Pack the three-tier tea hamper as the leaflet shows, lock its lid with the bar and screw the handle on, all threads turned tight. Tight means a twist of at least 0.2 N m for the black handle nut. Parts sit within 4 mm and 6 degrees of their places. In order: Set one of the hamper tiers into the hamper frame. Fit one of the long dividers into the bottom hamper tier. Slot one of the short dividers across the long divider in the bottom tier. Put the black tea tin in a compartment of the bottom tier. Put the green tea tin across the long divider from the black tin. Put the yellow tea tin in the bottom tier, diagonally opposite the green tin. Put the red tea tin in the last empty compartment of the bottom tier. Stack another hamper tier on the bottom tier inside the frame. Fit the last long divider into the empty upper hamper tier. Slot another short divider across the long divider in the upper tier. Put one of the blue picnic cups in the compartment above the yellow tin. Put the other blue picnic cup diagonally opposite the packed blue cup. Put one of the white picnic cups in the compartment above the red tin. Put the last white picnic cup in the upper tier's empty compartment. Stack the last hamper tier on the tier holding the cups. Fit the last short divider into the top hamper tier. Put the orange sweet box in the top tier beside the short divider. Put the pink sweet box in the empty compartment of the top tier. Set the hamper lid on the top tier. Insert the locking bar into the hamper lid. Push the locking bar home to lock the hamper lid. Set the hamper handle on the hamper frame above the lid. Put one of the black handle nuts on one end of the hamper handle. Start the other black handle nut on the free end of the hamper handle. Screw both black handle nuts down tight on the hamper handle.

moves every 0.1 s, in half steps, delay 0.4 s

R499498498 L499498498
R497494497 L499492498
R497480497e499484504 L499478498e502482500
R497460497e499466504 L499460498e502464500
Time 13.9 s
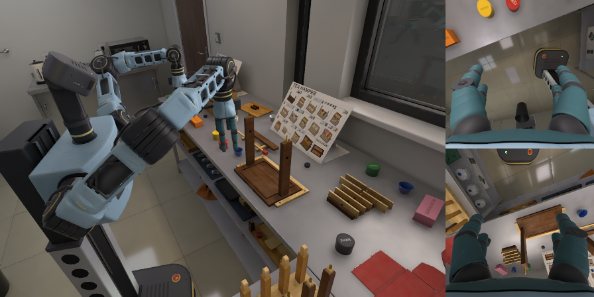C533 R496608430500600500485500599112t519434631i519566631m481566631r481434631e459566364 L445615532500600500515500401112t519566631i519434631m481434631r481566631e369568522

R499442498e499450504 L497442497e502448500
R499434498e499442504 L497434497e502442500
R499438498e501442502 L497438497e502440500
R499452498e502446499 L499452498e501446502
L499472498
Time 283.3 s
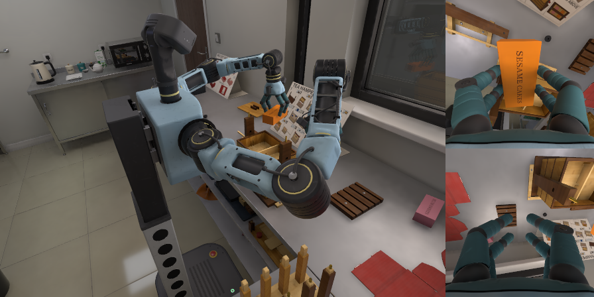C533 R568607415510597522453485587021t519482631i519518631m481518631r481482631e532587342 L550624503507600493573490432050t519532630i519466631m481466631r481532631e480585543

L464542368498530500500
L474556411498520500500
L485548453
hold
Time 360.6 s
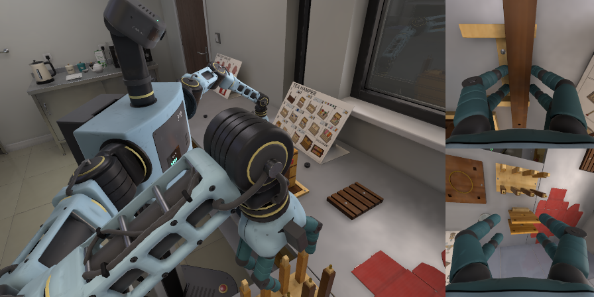C533 R518591310522597511579476557059t518462631i519538631m481538631r481462631e444572275 L539684553500600500588500547030t519523631i519477631m481477631r481523631e483585524

L532372376t500480492
L536368369e474490506
L534368366e491498502
L536368367
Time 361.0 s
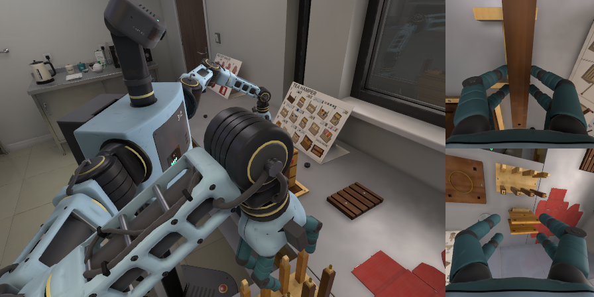C533 R518591310522597511579476557059t518462631i519538631m481538631r481462631e444572275 L541673545500600500588500547027t519521630i519477630m481478631r481521631e478581526

L534368366
L535370364
L533370364
L533370364
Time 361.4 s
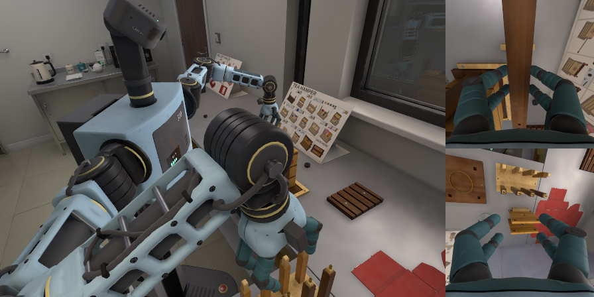C533 R518591310522597511579476557059t518462631i519538631m481538631r481462631e444572275 L547653525500600501588499547027t519521630i519477630m481478631r481521631e472579527

L525370362498502501500
L501380360
L468394361
L422426370
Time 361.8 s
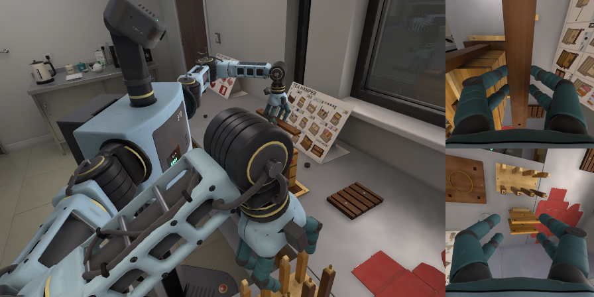C533 R518591310522597511579476557059t518462631i519538631m481538631r481462631e444572275 L553631502500600501588499547027t519521630i519477630m481478631r481521631e480579525

L385456388
L382486416
L401506443
L438512468
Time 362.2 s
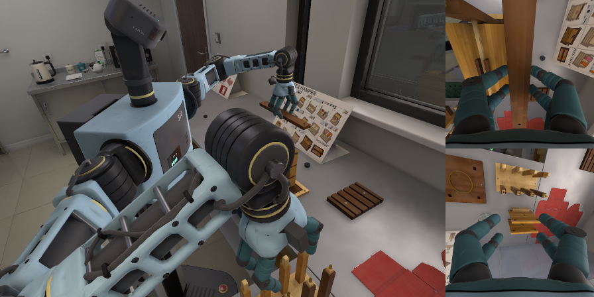C533 R519591309522597511579476557059t518462631i519538631m481538631r481462631e444572275 L552616484501600500589499546027t519521630i519477630m481478631r481521631e488578523

L469510484
L487504493
hold
hold
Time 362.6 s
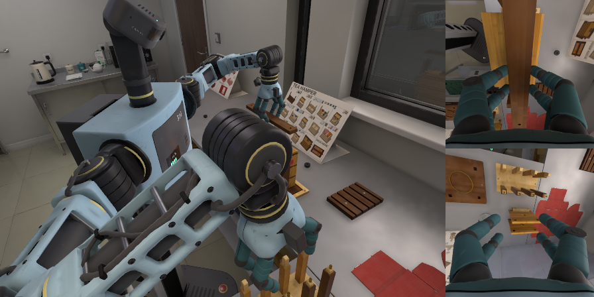C533 R518591309522597511578475557059t518462631i519538631m481538631r481462631e444572275 L536613471501600501589498546027t519521630i519477630m481478631r481521631e485578524

hold
hold
hold
L498500501
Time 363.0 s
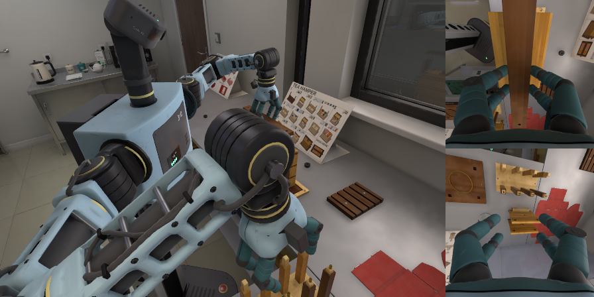C533 R519591309522597511579476557059t518462631i519538631m481538631r481462631e444572275 L534614469500600500589500546027t519521630i519477630m481478631r481521631e484578524

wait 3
L497500503
L497504503502502500500
L497508503
L498510501
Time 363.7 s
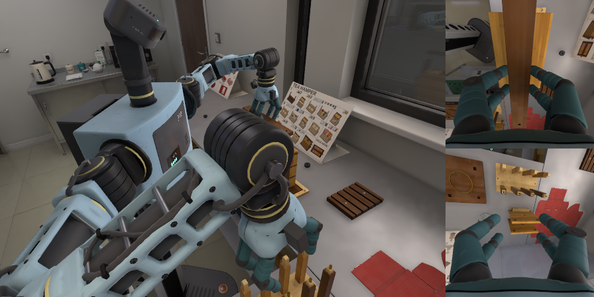C533 R518591309522597511579476557059t518462631i519538631m481538631r481462631e444572275 L534614469500600500589500546027t519521630i519477630m481478631r481521631e484578524

L498512500
L498514500
hold
hold
L498508501500500500500
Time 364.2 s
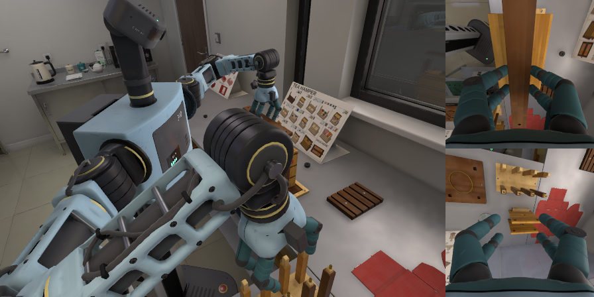C533 R518591309522597511579476557059t518462631i519538631m481538631r481462631e444572275 L534615470499600501589500545027t519521630i519477630m481478631r481521631e483578524

hold
hold
hold
L498504501
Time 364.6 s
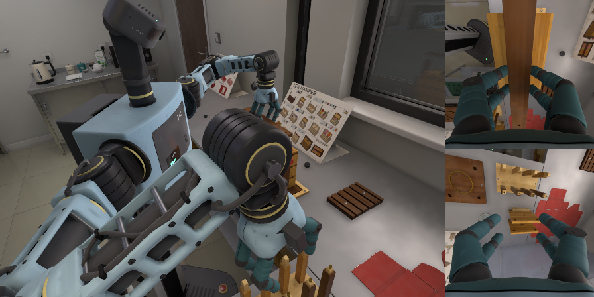C533 R518591309522597511578475557059t518462631i519538631m481538631r481462631e444572275 L534616470500600500589500545027t519521630i519477630m481478631r481521631e483578524

L498500500
hold
L500500498
hold
L502500500
L499500504
hold
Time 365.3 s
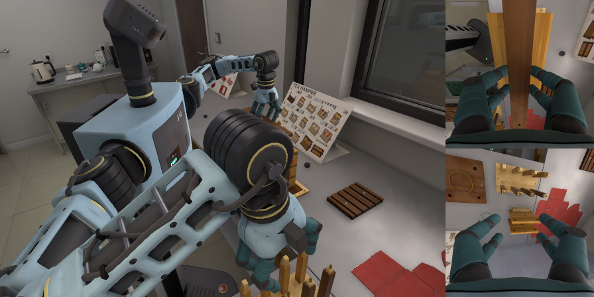C533 R518591309522597511579476557059t518462631i519538631m481538631r481462631e444572275 L534616470500600500589500545027t519521630i519477630m481478631r481521631e483578524

L495498505
L493500504
L491500504
L491500502
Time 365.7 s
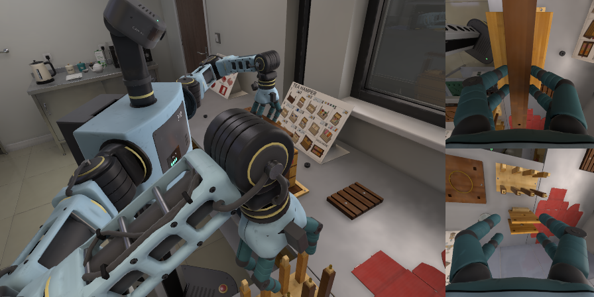C533 R518591309522597511579476557059t518462631i519538631m481538631r481462631e444572275 L534616470500600500589500545027t519521630i519477630m481478631r481521631e484578524

L492498500
L494500499
L496500499
L498500500
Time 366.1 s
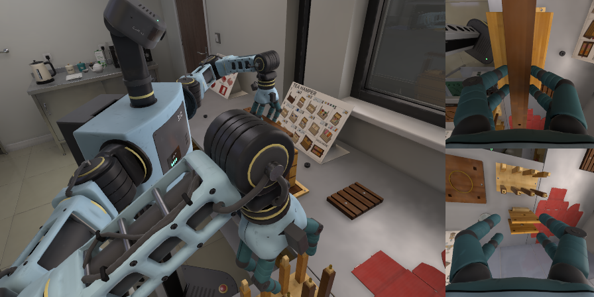C533 R518591309522597511579476557059t518462631i519538631m481538631r481462631e444572275 L534616470500600500589500545027t519521630i519477630m481478631r481521631e483578525

L500500502
L499502504
L497504503
L497504503t500481493i499533484m499534483r499467484
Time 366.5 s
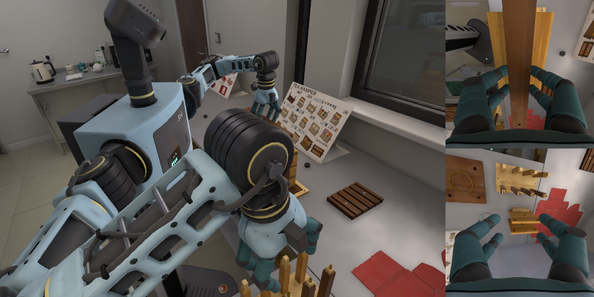C533 R518591309522597511578476557059t518462631i519538631m481538631r481462631e444572275 L534616469500600500589500546027t519521630i519477630m481478631r481521631e483578525

L497504503
hold
hold
hold
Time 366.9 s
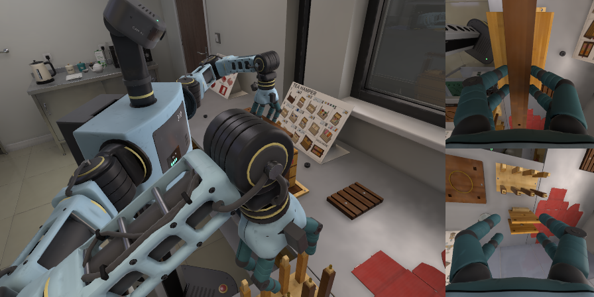C533 R518591309522597511579476557059t518462631i519538631m481538631r481462631e444572275 L534616470500600500589500545027t519521630i519477630m481478631r481521631e483578524

L497510503
L497518503
L497524503
L495524503
L495520503
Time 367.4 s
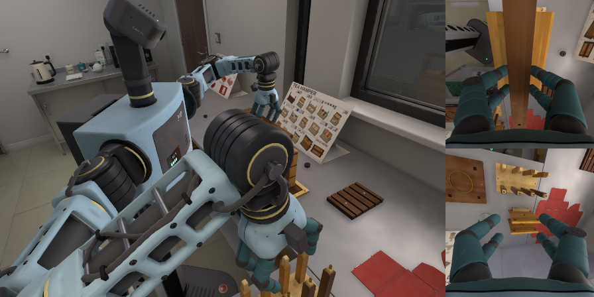C533 R518591309522597511579475557059t518462631i519538631m481538631r481462631e444572275 L534617470500600500589500545027t519521630i519477630m481478631r481521631e483578525

L495516503
hold
Li499533483m499534482r499467483
hold
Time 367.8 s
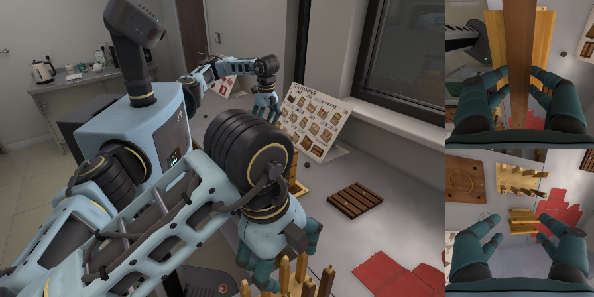C533 R518591309522597511579475557059t518462631i519538631m481538631r481462631e444572275 L534620470500600500589500545027t519521630i519478630m481478631r481521631e482578525

L497500503
hold
hold
Lt500490497i499518494m499519493r499482494
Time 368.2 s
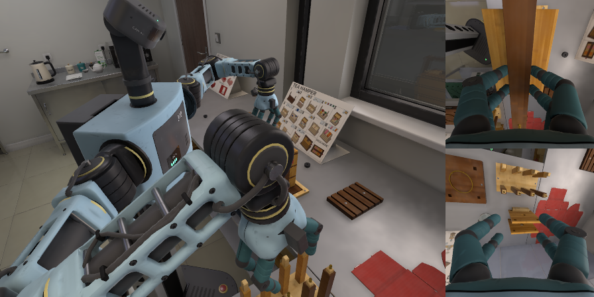C533 R518591309522597511579475557059t518462631i519538631m481538631r481462631e444572275 L534622470500600500589500545027t519521630i519478630m481478631r481521631e482578525

L497498503t500501500i500501500m500501500r500501500
Lt500502500i500498500m500498500r500502500
L498494501t500504500i500496500m500496500r500504500
L498478501t500506500i500494500m500494500r500506500
L500458498t500507500i500493500m500493500r500507500
L514446485497500497500t500504500i500496500m500496500r500505500
L532442469492500492500r500502500
L558446448485500486500t500500501
L578452434478500482500e564494474
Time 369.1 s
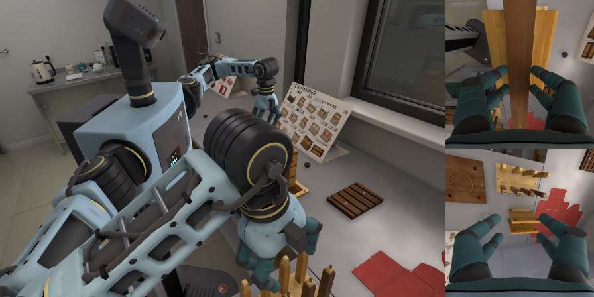C533 R518591309522597511578476557059t518462631i519538631m481538631r481462631e444572275 L534621470500600500589500545036t519526630i519474631m481474631r481526631e482578525

L580462433478500482500e560492473
L569472443479500485500e547492476
L544482461486500488500
hold
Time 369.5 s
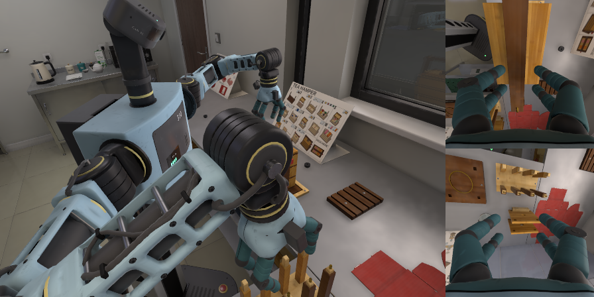C533 R518591309522597511579476557059t518462631i519538631m481538631r481462631e444572275 L538613466503600497589499546044t519530630i519470631m481470631r481530631e487578523

hold
hold
hold
hold
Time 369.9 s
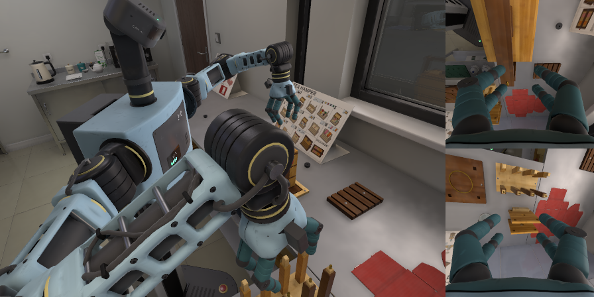C533 R518592309522597511579476557059t518462631i519538631m481538631r481462631e443572275 L549608457510599486589497546044t519530631i519470631m481470631r481530631e496577519

B500501500
B500508500
B500521500
B501536499
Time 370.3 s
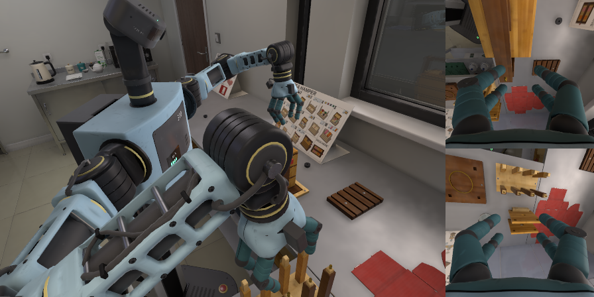C533 R518591309522597511578476557059t518462631i519538631m481538631r481462631e444572275 L550607456512598485589496546044t519530631i519470631m481470631r481530631e496577519

B501548499
B501553499
B501552499
B501545499
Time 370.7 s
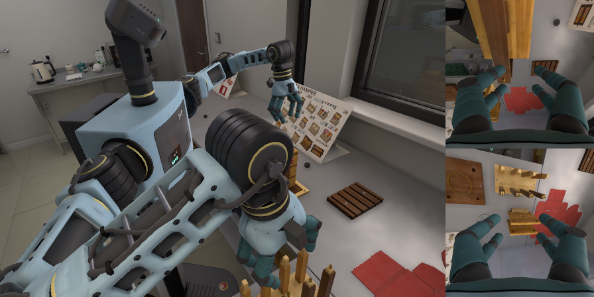C533 R519592312523597511579475557059t518462631i519538631m481538631r481462631e444572279 L551607459512598486589496546044t519530631i519470631m481470631r481530631e497577522

B501533500
B500517500
hold
hold
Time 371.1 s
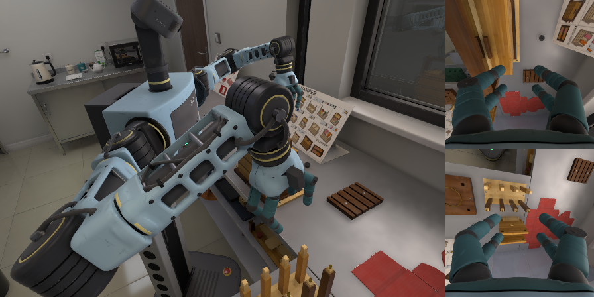C533 R525591336522597510579476557059t518462631i519538631m481538631r481462631e449572298 L557608482512598485589497546044t519530631i519470631m481470631r481530631e502577542

hold
hold
hold
L511528507501498502500t500499500i500501500m500501500r500499500
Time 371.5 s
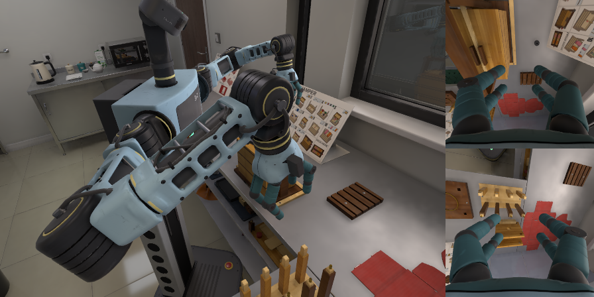C533 R526591341522597511579476557059t518462631i519538631m481538631r481462631e450572307 L558607487512598485589496545044t519530631i519470631m481470631r481530631e505576550

L524558502503496503500
R497500497 L542596498507492506500
L554626499509488506500
L564646501509486506500
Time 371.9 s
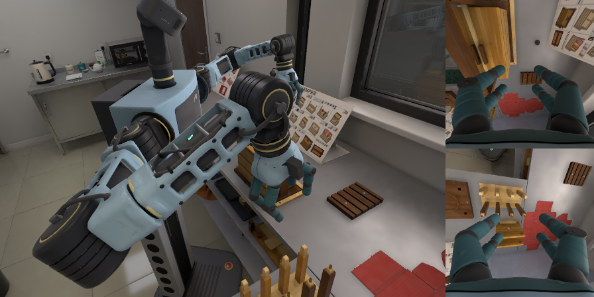C533 R526591341522597511579476557059t518462631i519538631m481538631r481462631e451572307 L558607487512598485589496545044t519530631i519470631m481470631r481530631e504577550

L567656504509486506500
L567658506509486506500
L565658503509488506500
L565658503509488506500e559542444
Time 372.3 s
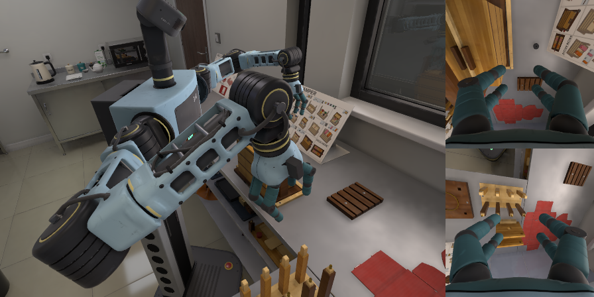C533 R525591340523597511579475557059t518462631i519538631m481538631r481462631e451572307 L565622486509599489587498549042t519529631i519471631m481471631r481529631e508579549

L567658502509486506500
L567656504509486506500
L563648505509488504500
L547628503508490502500
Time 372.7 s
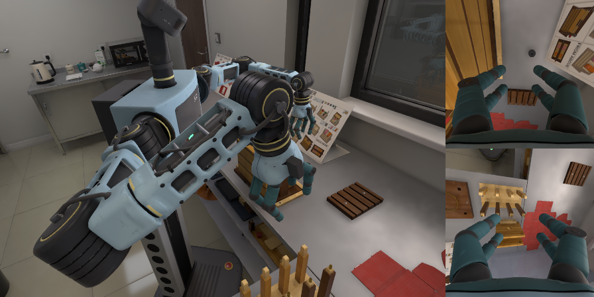C533 R526591341523597511579476557059t518462631i519538631m481538631r481462631e451572307 L576646487505600493583500555042t519529631i519471631m481471631r481529631e515585543

L530600503
L514564501502496499500
hold
hold
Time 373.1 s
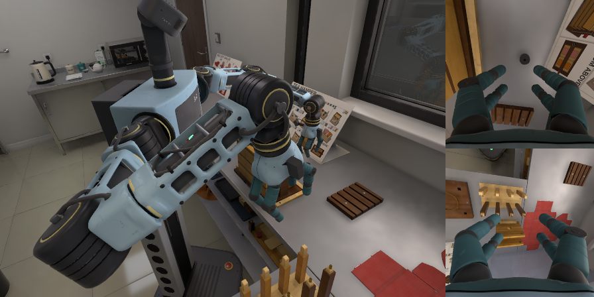C533 R526591340523597511579476557059t518462631i519538631m481538631r481462631e451572307 L586670487500600498580501561042t519529631i519471631m481471631r481529631e524592532

hold
hold
hold
L500518498
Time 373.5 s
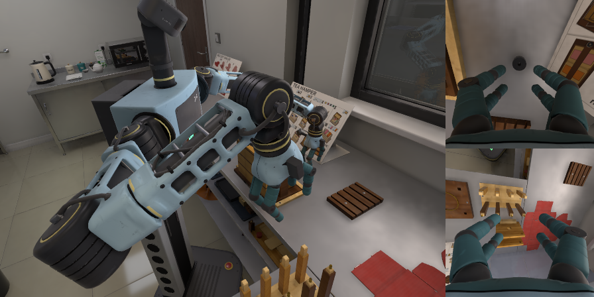C533 R525591340523597511579475557059t518462631i519538631m481538631r481462631e450572307 L589680487499600499578501562042t519529631i519471631m481471631r481529631e528598525

L501534496
L499546496
L499542498
L498530500
hold
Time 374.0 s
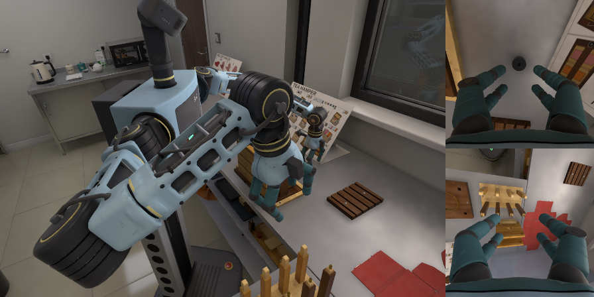C533 R525591340522597511579476557059t518462631i519538631m481538631r481462631e450572307 L589681487500600500578500562042t519529631i519471631m481471631r481529631e528598525

hold
hold
hold
L498500500t500495500i500505500m500506500r500494500
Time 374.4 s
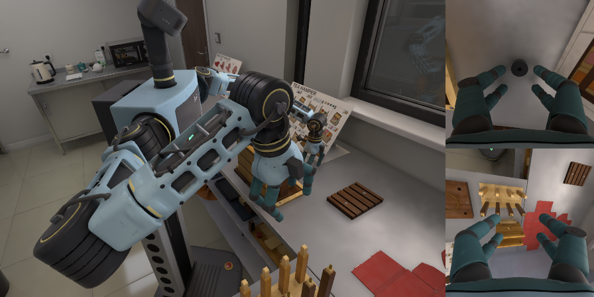C533 R526591340522597511579476557059t518462631i519538631m481538631r481462631e450572307 L589687487500600500578501562042t519529631i519471631m481471631r481529631e528601522

Li500511500m500510500r500490500
Lt500495500m500507500r500493500
Lt500494500i500504500m500505500r500495500
Lt500494500i500503500m500503500r500497500
L498500501t500497499i500504499m500505499r500495499
